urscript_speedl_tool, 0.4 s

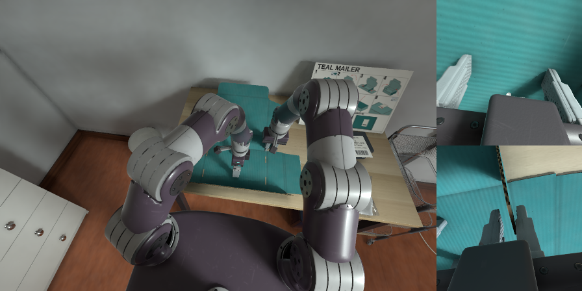R 229 720 464, 1 100 6, 99 0 -13, 20. L 83 779 411, 0 100 0, -13 0 -99, 93. Base. Camera 1534, 0 83 55, 100 0 0

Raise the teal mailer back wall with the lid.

speedl(in_tool([0.067, 0.004, -0.008, 0.00, 0.00, 0.00]), a=5) # right
rq_move(201) # right
speedl(in_tool([0.000, 0.000, 0.000, 0.00, 0.00, 0.00]), a=5) # left
rq_move(0) # left
set_base([0.000, 0.000, 0.000])
